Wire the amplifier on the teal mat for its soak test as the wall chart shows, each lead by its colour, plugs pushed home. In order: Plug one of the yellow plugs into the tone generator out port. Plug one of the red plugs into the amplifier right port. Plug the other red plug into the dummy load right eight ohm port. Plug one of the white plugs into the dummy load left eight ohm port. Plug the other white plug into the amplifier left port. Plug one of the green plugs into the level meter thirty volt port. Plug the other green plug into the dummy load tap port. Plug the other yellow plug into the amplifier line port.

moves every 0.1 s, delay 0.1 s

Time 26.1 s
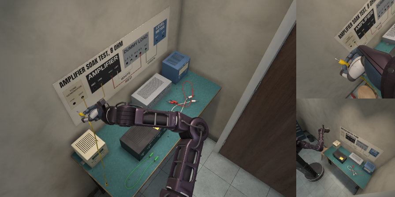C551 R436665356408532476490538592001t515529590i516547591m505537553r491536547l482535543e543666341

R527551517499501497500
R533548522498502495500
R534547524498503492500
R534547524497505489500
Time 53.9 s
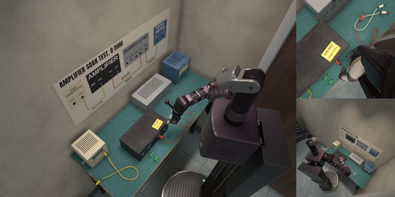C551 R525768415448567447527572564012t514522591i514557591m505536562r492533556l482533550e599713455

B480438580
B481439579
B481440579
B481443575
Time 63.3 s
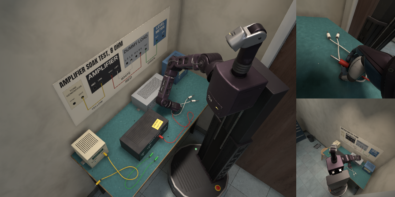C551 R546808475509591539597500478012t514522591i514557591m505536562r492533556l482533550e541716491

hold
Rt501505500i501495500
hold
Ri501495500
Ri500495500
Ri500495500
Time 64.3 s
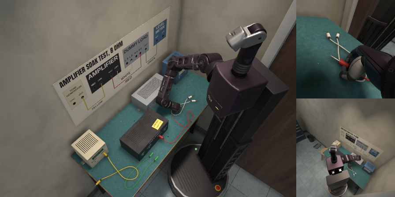C551 R546808475509591539597500478004t515526590i515550591m505536562r492534555l482533550e541716491

Rt502514493i503486491m500500497
Rt501515493i503484491m500500497r500500498l501500498
Rr500500498
Rm500500497r500500498l500500498
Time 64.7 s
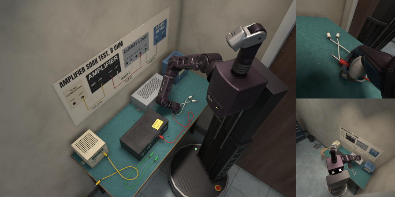C551 R546808475509591539597500478002t516527590i516549591m505537558r492533552l483533547e541716491

Rt501516492i503484490r500500498l500500498
hold
R501502499m500500498r500500498l500501498
hold
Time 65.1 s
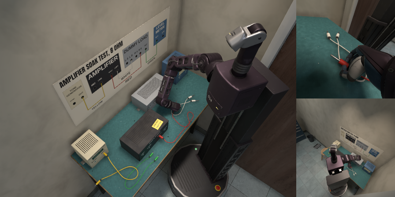C551 R546808475509591539597500478002t515527590i515549592m505537556r492533550l482533545e541717491

R500502499
Rm500501498r500501498l500501499
hold
hold
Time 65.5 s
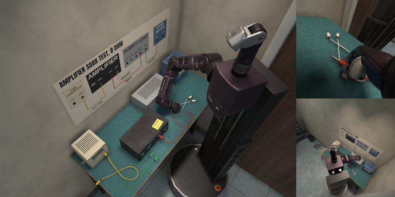C551 R546809475509591540597500478002t515527590i515548592m505537553r492534548l482534544e541717491

R500493499e493492503
R500484499500499501500e489484507
R500475501500496503500i504485489r500501499l500501500e488475512
R501471502500492505500e493473515
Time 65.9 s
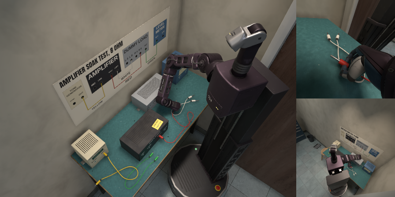C551 R546805475507592539598501479003t515527590i515548592m505538553r492534548l482534543e538714492

R502472503499486507500
R502479504498482509500
R503485505497479511500
R502489506496478512500
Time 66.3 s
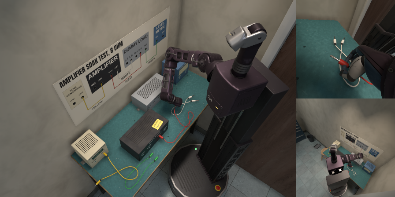C551 R546794477486592536599514503003t515527590i515548592m505538553r492535547l482535543e538703499

R502492506495477512500
R501494506494477511500
R502494506493477511500
R501494507492478510500
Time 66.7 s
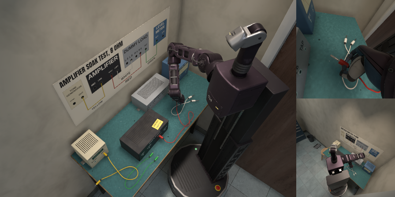C551 R546792479462590520590531531003t515527590i515548592m505538553r492535547l482535543e541697503

R501495507492477510500
R500497507491477509500
R499500507490478508500
R499504507490479507500
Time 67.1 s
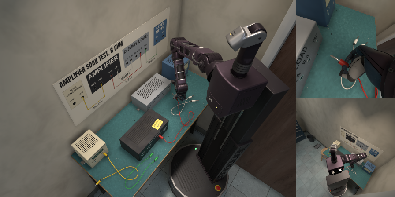C551 R545790481448586495572547552003t515527590i515548592m505538553r492535547l482535543e544691507

R498513508492482506500
R497520507494487504500
R495521505496492502500
R496518503
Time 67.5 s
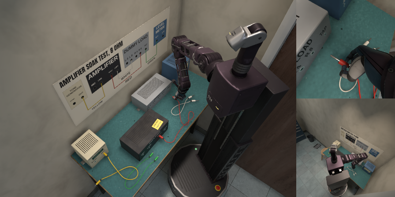C551 R544797484446581476558556560003t515527590i515548592m505538553r492535547l482535543e546692508

R497511502
hold
hold
hold
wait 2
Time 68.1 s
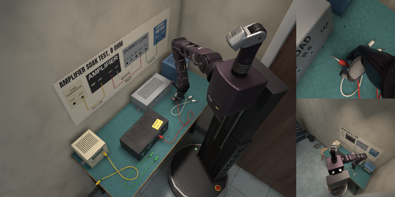C551 R544800484446581476557556560003t515527590i515549592m505538553r492535547l482535543e546694507

hold
R497499500
R494499501499499499500
R489499503499498499500
R485499505499497498500
R482498506499497498500
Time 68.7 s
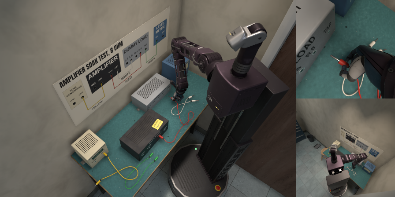C551 R541800485448581474557556560003t515527590i515549592m505538553r492535547l482535543e545692507

R482498506499497499500
R486498505499498499500
R491499503499498499500
R493499503
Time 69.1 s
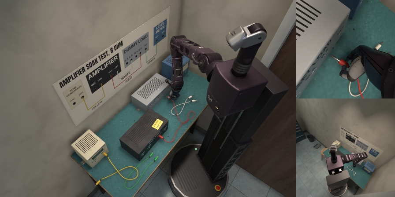C551 R535799487450582471556556561003t515527590i515549592m505538553r492535547l482535543e544690508

R494500504
R494499505
R494499504i504484488r499501500
hold
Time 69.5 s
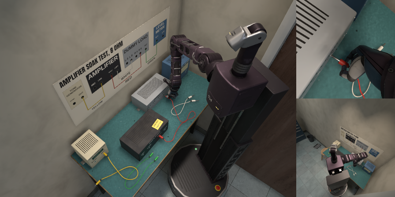C551 R532799490451582470555556562003t515527590i515549592m505538553r492535547l482535543e544688508

hold
hold
R497500501t501517491i504483487
R495500504t502519490i505482485
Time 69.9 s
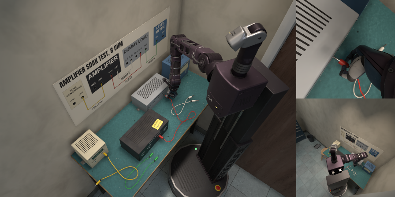C551 R531799490451582470555556562003t515527590i515548592m505538553r491536547l482535543e544688508

R493500505i505481485
R491499506
R489499507
R489499507
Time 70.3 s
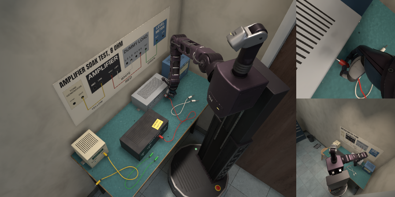C551 R529799492451582470555556562003t514528590i515549592m505538553r491536547l482535543e543688508

R488499507i505481484
R487499507
R486499509
R485499509t506519489i505481486
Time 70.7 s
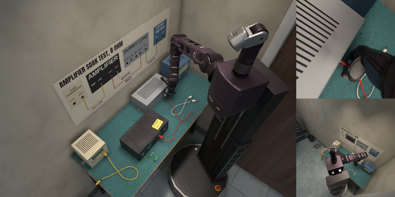C551 R527799494451582470556556561002t511528590i515549592m505538553r491536547l482535543e543688508

R488499507
hold
hold
Rt503510495i502489494
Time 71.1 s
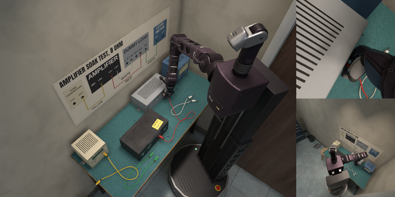C551 R526799495451582470556556561002t511529590i515550592m505538553r491536547l482535543e543687508

R495499501t500499500i500499500
R496499500t500497500i500502500
R498499499t500495501i500503499
R500499497t500493502i499507499m500499502r500500501l500500501
R503499496t502495501m500499506r501498503l501498503
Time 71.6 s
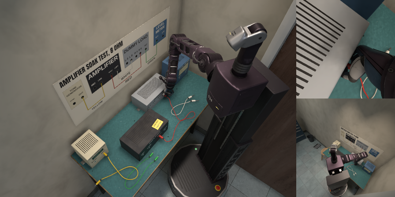C551 R525799495451582470555556562006t511526590i515553592m505538553r491536547l482535543e543687508

R504497496t503498500i499505499m500499507r500498505l500499503
R504493498i500501500m500499506r500499503l501498504
R506486499t502500500i500499500m500500504r500500502l500499503
R508479498m500500503r500500502l500499503
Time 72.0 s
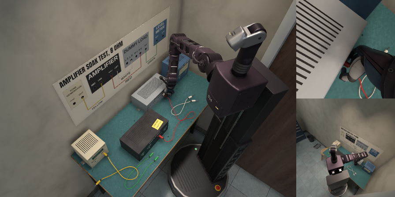C551 R526797494451582470555556562012t513522590i514558591m505536560r491534551l482533547e543685509

R511470496m500501502
R512463495r500500502
R511459495r500500502l501500501
R507461496
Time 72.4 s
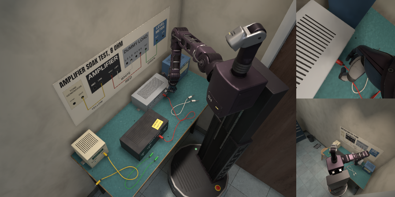C551 R530787493451582470555556562012t514522591i514557592m505537562r492534553l482533549e545676511

R503469497r500500502
R501480499r500500501
R500490499
hold
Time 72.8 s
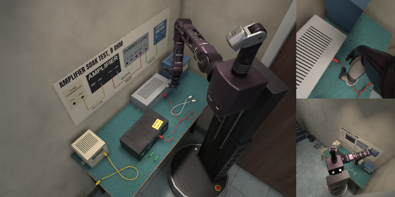C551 R532774493451582470555556562012t514522591i514557592m505537562r492534555l482533550e548664512

hold
hold
B502501497
B506503487
B513506472
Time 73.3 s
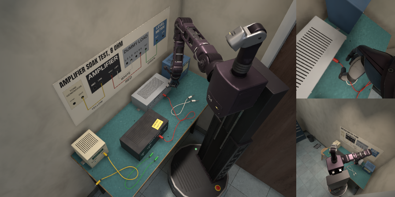C551 R533773493450582470556556561012t514522591i514557592m505537562r492534555l482533550e549663512

R499499498 B520508458
B526511446
B530513437
B534514429
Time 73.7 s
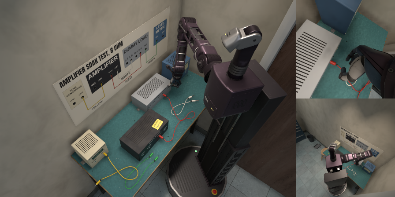C551 R536773495448582476562556555012t514522591i514557592m505537562r492534555l482533550e555663512

B536514425
B536514424
B534513428
B531513434
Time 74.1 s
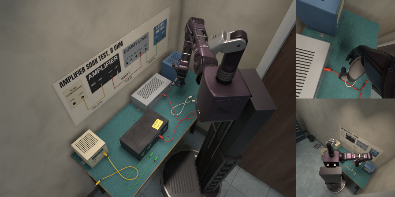C551 R545773497443582489573556539012t514522591i514557592m505537562r492534555l482533550e569663509

B527511443
B522509454
B515507467
B508504482
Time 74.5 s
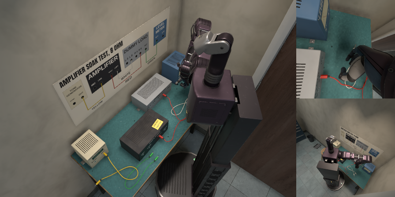C551 R551773497442582498579556527012t514522591i514557592m505537562r492534555l482533550e576663506

hold
hold
hold
hold
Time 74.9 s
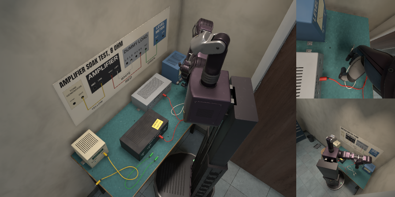C551 R552773497442582499579556525012t514522591i514557592m505537562r492534555l482533550e576663506

hold
R499500498501503498500
R501502497501507497500
R503504495501513494500
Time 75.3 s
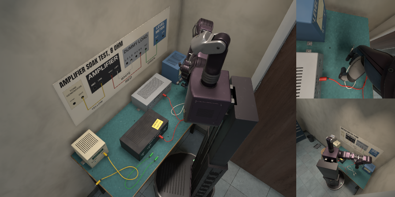C551 R552773497443582500580555524012t514522591i514557592m505537562r492534555l482533550e576664506

R504505494502517492500
R505507493503521490500
R505509494503522489500
R506510495502523488500
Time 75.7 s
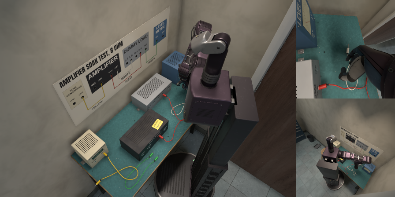C551 R555776496455588516589545504012t514522591i514557592m505537562r492534555l482533550e574670506

R507511496500523488500
R507512496499524489500
R507513497499523489500
R507513497498523489500
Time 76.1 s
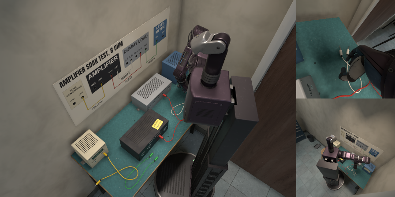C551 R559781495477593528592530474012t514522591i514557592m505537562r492534555l482533550e571678506

R508513498497523489500
R509513499496523489500
R510514499496523489500
R510515499495523490500
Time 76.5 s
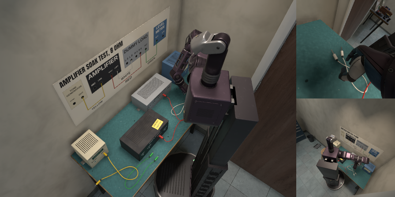C551 R563786495501596527582515445012t514522591i514557592m505537562r492534555l482533550e568684506

R510516499494523491500
R509516500493522492500
R508515500494520493500
R507512499495516494500
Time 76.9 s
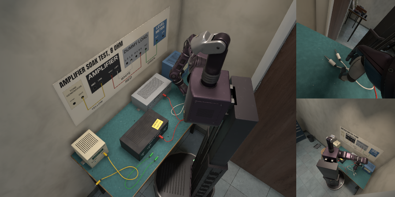C551 R567793494520597515561500421012t514522591i514557592m505537562r492534555l482533550e567692504

R505508499497510496500
R503505499498505498500
hold
hold
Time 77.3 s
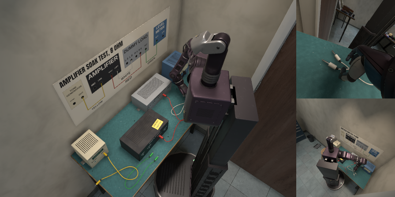C551 R570796494526596508551493414012t514522591i514557592m505537562r492534555l482533550e566695503

hold
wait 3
R502502500t500502499i500498499
R504506502499500499500t501507498i501494498m500500498r500500498l500500499
R508512503498500499500t501503499i501497499m500500499r500500499l500501500
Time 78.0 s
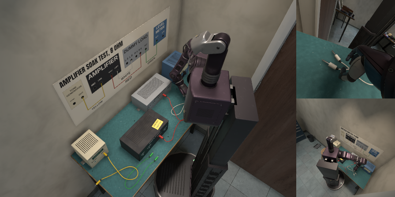C551 R570797494526596508551493414012t514522591i514557592m505537562r492534555l482533550e566695503

R511517505497500499500t501507498i501494498m500500498r500500498l500500498
R511521504497500499500t500498501i500502501m500500501r500500501l500500501
R508521503498500499500
R504516501
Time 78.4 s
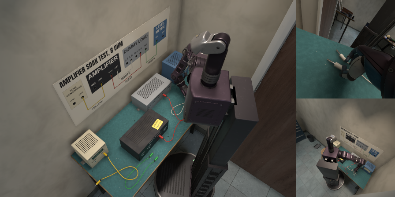C551 R574803496527596504550489414004t515528589i515552590m505537561r492534554l482533549e565702500

R502511500m500500501r500500501
R500506499t500499500
hold
hold
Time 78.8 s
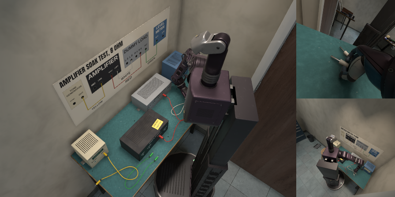C551 R575809497528596503550488414009t514524590i515555591m505537562r492534555l482533550e564708497

hold
Rt500505500i500496500
R500499499500500499500
Ri500495500
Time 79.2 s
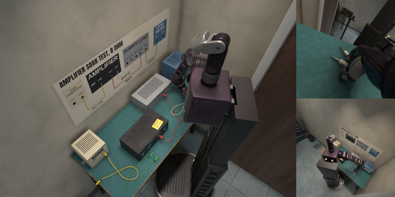C551 R575809497528596503551488414006t514526590i515554591m505537562r492534556l482533550e564708497

Ri500495500
Rt500500499i500497499
Rt501507496i502492495m500500498r500500498l500500498
Rt502513492i503487491m500500497l501500498
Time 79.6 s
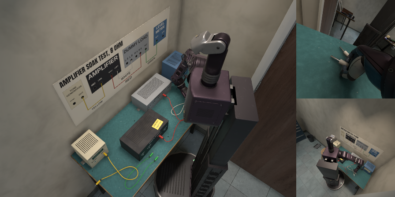C551 R575808496528596503550488415004t514527590i515551592m505537562r492534555l482533550e564708497

Rt502515491i503486491r500500497
Rt502517491i503484491m500500497l501500498
Rt501515492i503486492m500500497r500500498
Rt501510495i502490495r500500498l500500498
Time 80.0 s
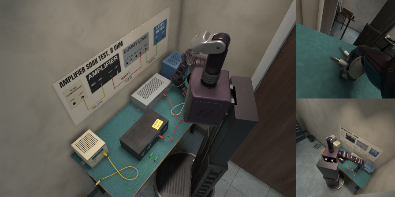C551 R575808497528596503550488415003t515528590i515550591m505537559r492534553l483533548e564709497

Rt500508496i501493496m500500497r500500498l500500498
Rr500500498
R499501500m500500498r500500498l500500498
R499502499m500500498r500500498
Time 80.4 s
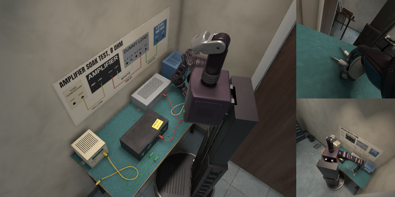C551 R575808497528596503550488415003t515528590i515550591m505537556r492534551l482533546e564709497

R499502499i502492496r500501498l500501498
Rt501510495i502490495m500501498
Rt501512494i502489494
Rt501513494i502487493r500501499l500501499
